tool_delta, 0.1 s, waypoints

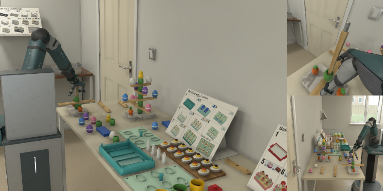R -447 605 2164, -28 91 32, 76 0 66, 71, tips 15 -12 123, 15 105 124, 6 43 78. Base. Camera 745, 1 27 96, 100 -3 0

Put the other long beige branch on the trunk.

R498501499501500499495t500505501i500495501m500500496 B499500500
